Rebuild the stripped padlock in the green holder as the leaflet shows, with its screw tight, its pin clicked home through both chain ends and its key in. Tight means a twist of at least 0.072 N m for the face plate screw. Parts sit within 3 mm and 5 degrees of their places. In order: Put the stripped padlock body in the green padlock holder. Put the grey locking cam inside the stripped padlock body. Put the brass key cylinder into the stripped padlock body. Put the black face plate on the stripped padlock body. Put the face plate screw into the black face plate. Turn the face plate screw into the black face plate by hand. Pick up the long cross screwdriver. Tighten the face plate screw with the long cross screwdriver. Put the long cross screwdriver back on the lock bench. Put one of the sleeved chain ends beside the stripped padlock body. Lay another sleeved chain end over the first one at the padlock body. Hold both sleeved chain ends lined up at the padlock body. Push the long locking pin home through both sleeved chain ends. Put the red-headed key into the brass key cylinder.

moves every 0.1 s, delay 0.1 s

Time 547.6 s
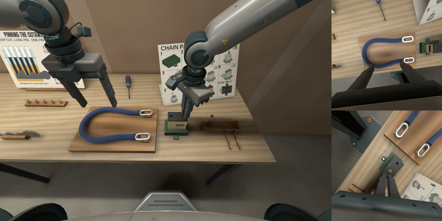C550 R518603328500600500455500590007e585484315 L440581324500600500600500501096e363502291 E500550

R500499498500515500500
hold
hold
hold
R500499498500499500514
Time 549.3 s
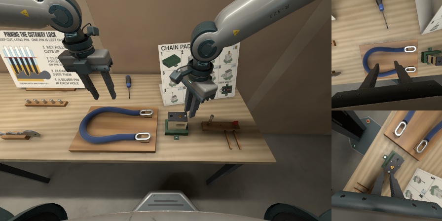C550 R523597328500600500449500586021e592481311 L439587340500600499600500505056e367506299 E500550

R534490494500450500500 L498521565502495501500e525516532
R534491494500450500500 L498521566502496500500e527517533
R534491494500449500500 L498521566502495500500e528519533
R534491494500449499500 L498521566501495500500e531520533
R534491494500449499500 L498521566501495500500e535521533
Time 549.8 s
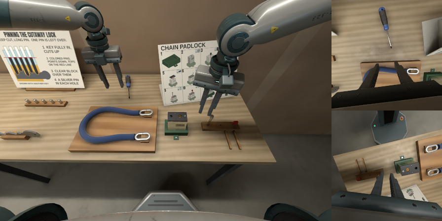C550 R537593326499600500404499530021e612490306 L438596368500600499599500512056e377512312 E500550

R533490494500450499500 L498521566502496500500
R533490494500450500500 L498520566502496500500
R533490494500450500500e535522480 L499520566502495501500
R534491494500449500500e533522479 L499520565502495501500
R533490494500449499500e530521479 L499521559502496500500
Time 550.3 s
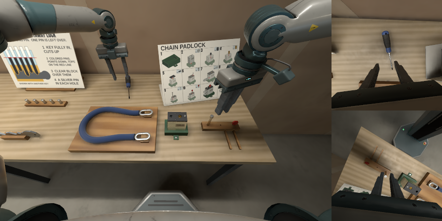C550 R551589324500600500410500457021e630500298 L436605396500600499598500519056e392522326 E500550

R533490494500449499500e529522478 L498523549502497500500
R533490494500450499500e527523478 L499524532
R533490494500450500500e526522476 L499524516
R533490494500450500500 L500516504501499501500
R532490494500449499500 L499508500
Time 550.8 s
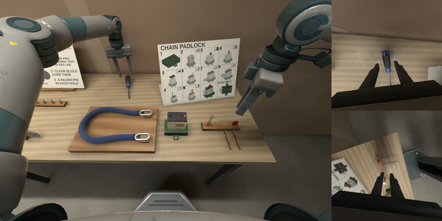C550 R566585322500600500463500407021e643509287 L436615415500600499597500523056e409535335 E500550

R532491494500449499500
R531491494500451499500e518520479 L499500499501500500500
R527492495500458499500e514516481
R521493496500467499500e509510486
R512496497500480499500
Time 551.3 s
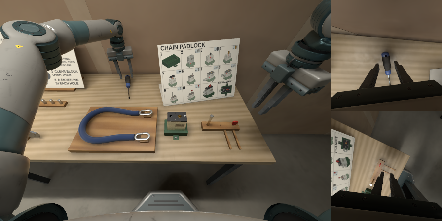C550 R579582320500600501533501406021e652518276 L436618416500600500597500523056e409536335 E500550

hold
hold
hold
hold
R499498499500500500500
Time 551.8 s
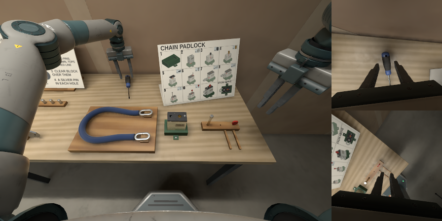C550 R583581320500600500550500413021e654520274 L436617416500600500597500523056e409536335 E500550

hold
hold
L499498498
hold
hold
L499499498
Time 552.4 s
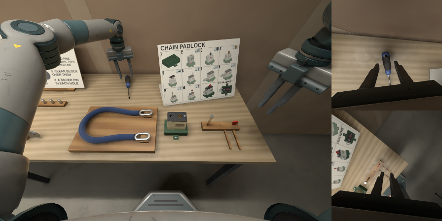C550 R583581320500600500550500413021e654520274 L436617415500600500597500523056e408536335 E500550

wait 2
L499506499
L499512499
L500520498
L500522498
L500521498
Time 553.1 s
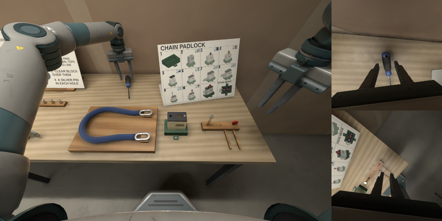C550 R583581320500600500550500413021e654520274 L436621415500600500597500523056e408538336 E500550

L500517498500500499500
L500511498
hold
L499501499
L499499499500500500460
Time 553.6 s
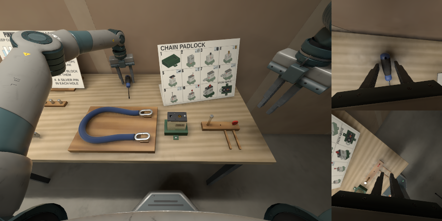C550 R583581320500600500550500413021e654520274 L436628415500600500597500523056e409542336 E500550

L499499499500500500460
L499499499500500500460
L499499498500500500490
L499499498500500500490
L499499498500500500490
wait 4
L499494494500492500500
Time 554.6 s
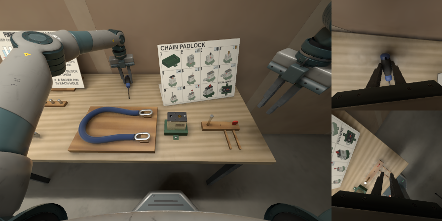C550 R583581320500600500550500413021e654520274 L436628415500600500597500523033e409542336 E500550

L499490488500483500500
L499490479500469500500
R499499498 L499493472500458500500e478479489
L498497467500451500500
L498498466500449500500
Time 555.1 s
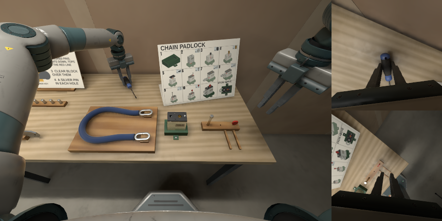C550 R583581320500600500550500413021e654520274 L436625409500600501582500557033e403537333 E500550

R499499499 L499499465499448499500
L499499466499448499500
L499499467499450499500e480492489
L499500470500455500500e483494491
L499504478500468500500
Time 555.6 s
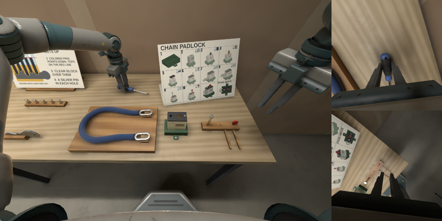C550 R582581320500600500550500413021e654520274 L436625395500600500521500598033e393528328 E500550

L499507487500481500500
L499508494
L499504497500497500517
hold
hold
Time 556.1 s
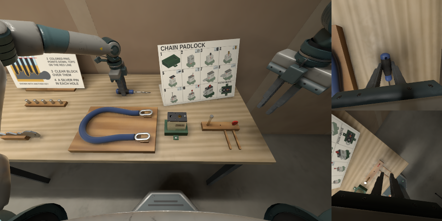C550 R582581320500600500550500413021e654520274 L436628390499600500497500600046e389528326 E500550

L500499499
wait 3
L500497499500500492500
L502495499500500483500
L502494499500500475500
L502493499500500471500
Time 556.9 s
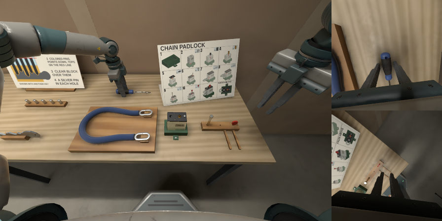C550 R582581320500600500550500413021e654520274 L436628390506600500498500600050e385530324 E500550

L503494499500500469500
L504493499501500468500
L504495499501500468500
L504496500501499468500
L504499499500499468500
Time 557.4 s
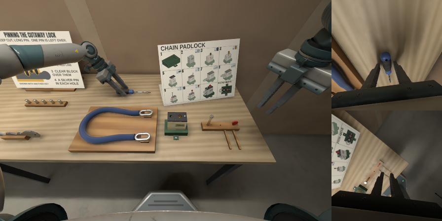C550 R583581320500600500550500413021e654520274 L438625390548588501498500600050e370545315 E500550

L504500500501500468500e489547487
L503501499501500470500
L503500500501500475460
L502500499500500484460
L501499499500500492460
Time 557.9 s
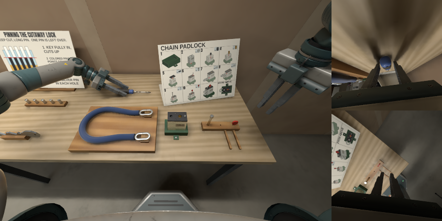C550 R583581320500600500550500413021e654520274 L440625391581559502498500600050e365563309 E500550

L501499499500500497490
L501500499500500499490
L501500499500500500490
hold
hold
hold
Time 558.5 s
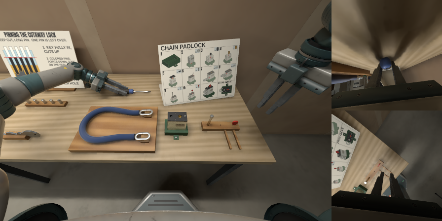C550 R583581320500600500550500413021e654520274 L440625391585553502498500600033e365566309 E500550

hold
L501489499
L501476499
L501457499
L500444498
L502436497e494467498
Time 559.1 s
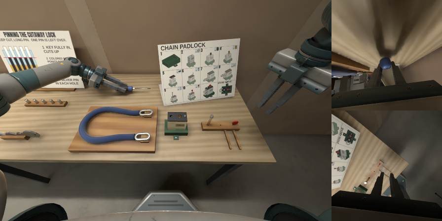C550 R583581320500600500550500413021e654520274 L440617391585553502498500600033e363563308 E500550

L505435493500500502500
L514440483500500507500
L524447472500500513500
L532456462500501518500
L536462457500501520500
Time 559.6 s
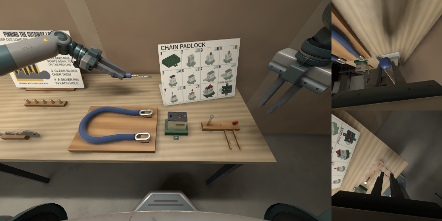C550 R583580320500600500550500413021e654520274 L445592385579561502497500600033e359547305 E500550

L538466455500501521500
L539468454500501522500e517443503
L539468455500500522500e525439506
L540468455500500522500
L541469455500500523500
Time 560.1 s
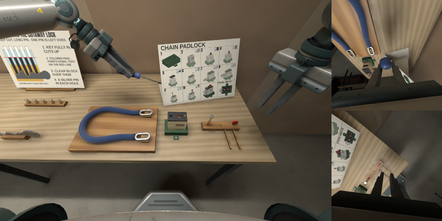C550 R583581320500600500550500413021e654520274 L462578367556583502498499600033e363523304 E500550

L543471456500501524500
L545473457500501526500
L547475459500501527500e581433514
L550477460500500528500e594436511
L552480461500500529500e606442507
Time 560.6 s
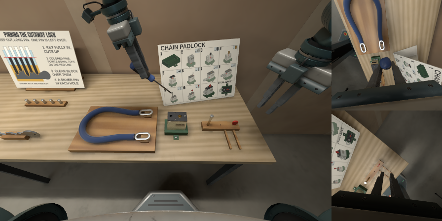C550 R583581320500600500550500413021e654520274 L483566347518598501499499600033e394490310 E500550

L554483464500500530500e617453504
L556486467500501531500e626465499
L557488469500501532500e631478494
L556491470500501531500e630492488
L549495473500500527500
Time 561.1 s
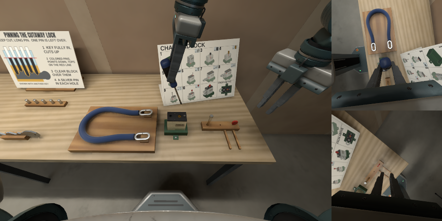C550 R582581320500600500550500413021e653520274 L504560335476597500500500600033e435476311 E500550

L539500478500500522500
L523507486500500513500
L510513493
L501511498500500502500
L498506499
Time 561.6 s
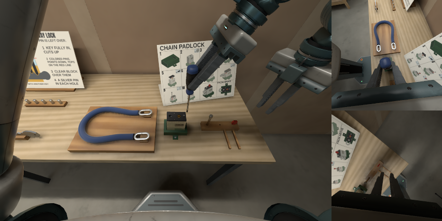C550 R582581320500600500550500413021e653519275 L517562329453588500500500600033e469478307 E500550

hold
hold
L499501498501500502500
L497503498501500504500
L497504498
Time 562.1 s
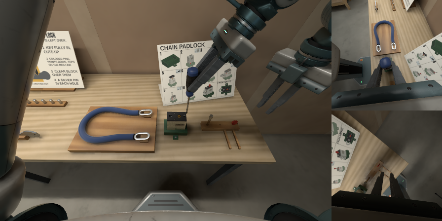C550 R582581320500600500550500413021e653520274 L517564329451587500500500600033e470479307 E500550

L498505498
L499504498
L499504499
L499504499
L499504499
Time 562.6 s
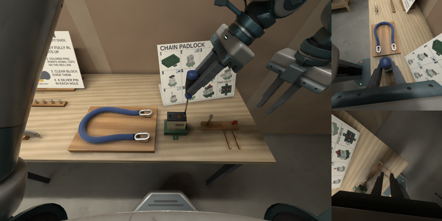C550 R582581320500600500550500413021e653520274 L517566328449586501500499600033e473480307 E500550

hold
hold
hold
L498500499500508499500
L498500499500515499500
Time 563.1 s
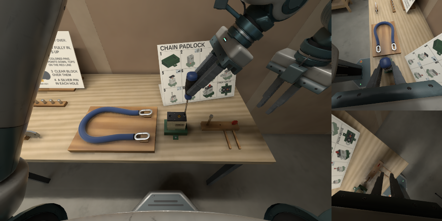C550 R582581320500600500550500413021e653520275 L517567328449586501500499600033e473481308 E500550

L499499499500521499500e497494496
L500499499500523500500
L500499499500523500500
L500499499500523500500
L499499499500523499500
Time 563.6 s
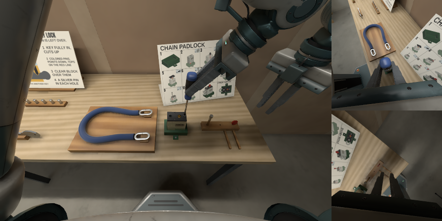C550 R582581320500600500550500413021e653520275 L517567328451586516531499595033e471478306 E500550

L499499499500523499500
L499499501499523499500
L500499499500522500500
L500500499500522500500e487497502
L500500499500523500500
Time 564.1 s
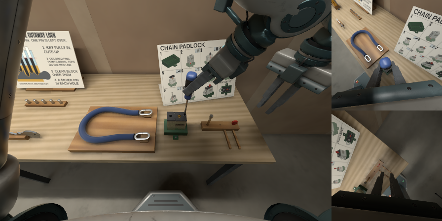C550 R582581320500600500550500413021e653520275 L517567329460586531561499580033e466476307 E500550

L499499500499523499500
L499499500499523499500
L499499499500522499500e481498504
L500499499500522500500
L500499499500522500500
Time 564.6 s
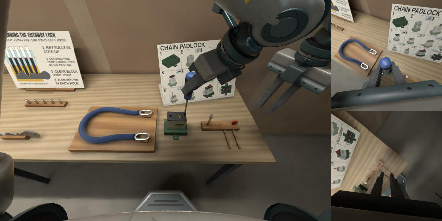C550 R582581320500600500550500413021e653520274 L517567329473586543584499555033e458475308 E500550

L500499499500523500500
L499499499500523499500
L499499499500523499500
L499499499500523499500e474504508
L500499499500523500500
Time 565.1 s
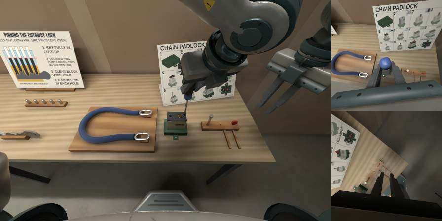C550 R582581320500600500550500413021e653520275 L517567329488586550597499525033e449476310 E500550

L500499499500519500500
L499499499500493500500
hold
hold
hold
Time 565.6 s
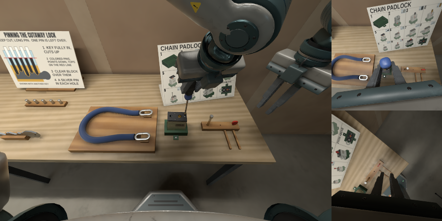C550 R582581320500600500550500413021e653520274 L517567329491586550598499520033e446476311 E500550

hold
L498500499500498499500
L498501498500495499500
L500501500499493500500
L499502500499492500500
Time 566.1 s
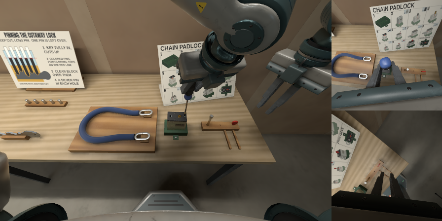C550 R582581320500600500550500413021e653520275 L517567329489586550597499524033e448476311 E500550

L499503500499492500500
L498504500499492499500
hold
hold
hold
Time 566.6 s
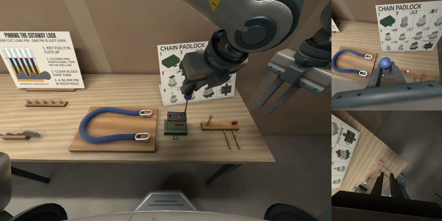C550 R582581320500600500550500413021e653520275 L517568330484586548594499533033e450476311 E500550

L498504499500507499500
L498504499500515499500
L500504499500521500500
L499504500499523500500
L499504500499524500500e474510510
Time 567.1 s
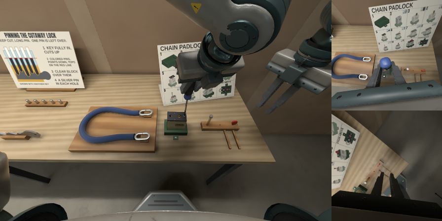C550 R582581320500600500550500413021e653520275 L517567330492586550598499518033e446477312 E500550

L499504500499524500500e472510510
L500499499500500500500e501501501
hold
L500499499
hold
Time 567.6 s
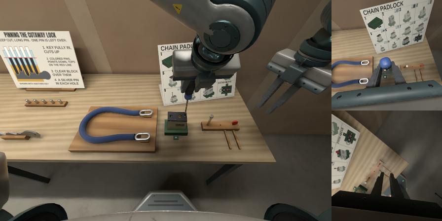C550 R582581320500600500550500413021e654520274 L517567329497586550600499507033e442478313 E500550

hold
hold
L498500499500502499500
L500502499500503500500
L500503499500505500500
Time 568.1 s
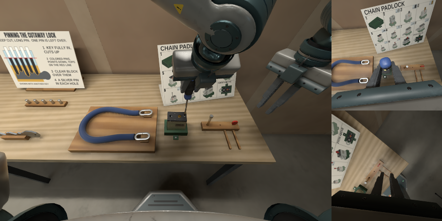C550 R582581320500600500550500413021e653520275 L517567329498586550600498507033e442478313 E500550

L500504499500506500500
L498505499500509499500
L498505499500511499500
L498505499500513499500
L500505500499514500500
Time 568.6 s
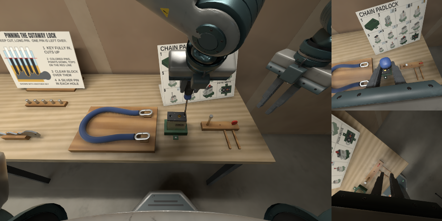C550 R582581320500600500550500413021e653520275 L517568330503586551600498497033e438479314 E500550

L499499500500499500500
hold
hold
hold
L499499498
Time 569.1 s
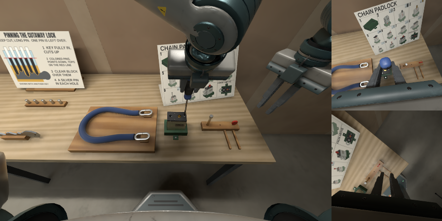C550 R582581320500600500550500413021e653520274 L517567329503586551600499496033e437480314 E500550

L499498499
L499490499
L498481500500499499500
L487479507498495492500
L473485518494489484500e441512504
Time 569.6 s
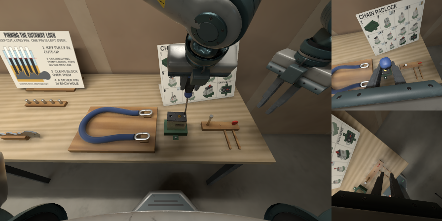C550 R582581320500600500550500413021e653520274 L517564330504586551600497496033e436479314 E500550

L460493530490484476500e414528509
L450500538487480471500e401543508
L447504540485478470500e398554503
L447506541483477470500e402559495
L448508540482477471500e411562489
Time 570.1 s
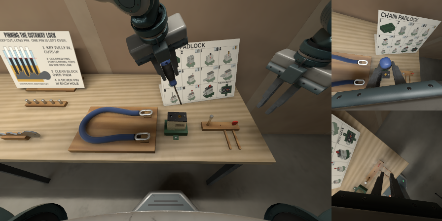C550 R582581320500600500550500413021e654520274 L500562343525588540590464524033e403491315 E500550

L448510539481477472500e420562483
L448514540479478473500e430561480
L448517540478479474500
L449520540477480475500
L450524537477480476500
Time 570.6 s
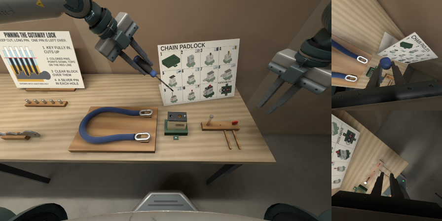C550 R583581320500600500550500413021e654520274 L478568360550583526556447563033e370516308 E500550

L451527537476481477500
L452530536475482478500
L454531537474484480500
L455532536474485481500
L455532536473486482500e502535506
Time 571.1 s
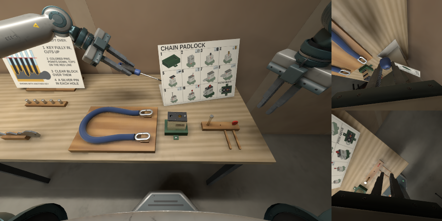C550 R583581320500600500550500413021e654520274 L455582378572569511517467593033e357542302 E500550

L456534534473486482500e507534511
L462536530476489485500
L470538522481491489500
L481540514488495493500
L490541507493497496500
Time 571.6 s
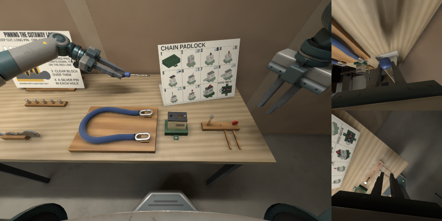C550 R583581320500600500550500413021e654520274 L441596389583555503499496600033e359553305 E500550

L496541502
L499540501
L500540500
L500540499e507517503
L500537498
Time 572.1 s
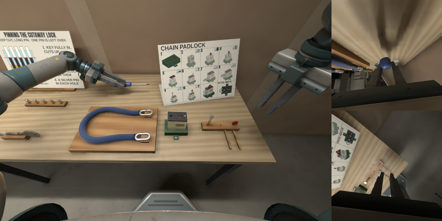C550 R583581320500600500550500413021e654520274 L439613391585553502498500600033e362563307 E500550

L500531498
L500520499
hold
hold
hold
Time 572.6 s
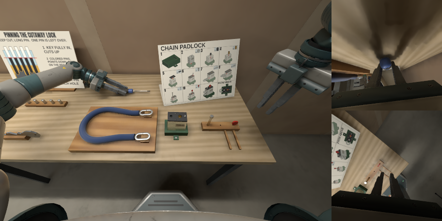C550 R583581320500600500550500413021e654520274 L439624391585553502497500600033e364568308 E500550

hold
hold
hold
L501498499
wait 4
L500500499
L500501499
L500503499
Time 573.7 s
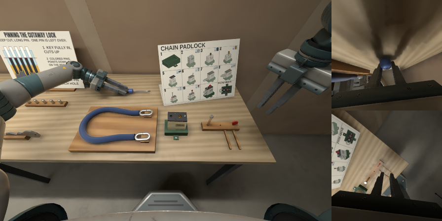C550 R583581320500600500550500413021e654520274 L439624391585553502497500600033e364568308 E500550

L500504498500500499500
hold
hold
hold
L500500499500500500517
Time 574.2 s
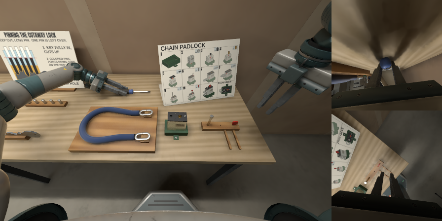C550 R583581320500600500550500413021e654520274 L439625391585552502497500600033e364569308 E500550

hold
hold
hold
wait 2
L499498499500500508500
L497498499499500517500
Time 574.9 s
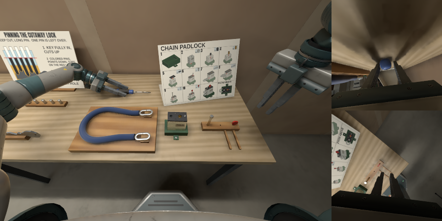C550 R583581320500600500550500413021e654520274 L439626391585552502497500600050e364570308 E500550

L496497499499500525500
L495497499499500529500
L495497499500500531500
L494498500500500532500
L494500500500500532500e525456522
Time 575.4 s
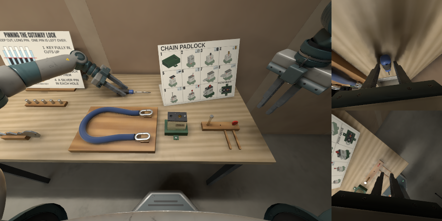C550 R583581320500600500550500413021e654520274 L438625390564577501497501600050e365556311 E500550

L494502499500500532500
L494503499500500532500
L494504499500501532500
L494505499499500529500
L495504499499500525460
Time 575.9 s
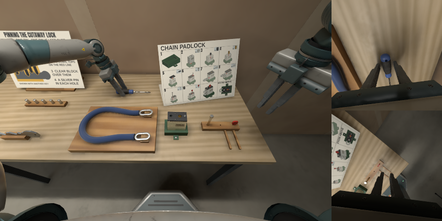C550 R583581320500600500550500413021e654520274 L435626390523597500497500600050e376539320 E500550

L496502499500500516460
L498500499500500508467
L498501499500500503500
hold
hold
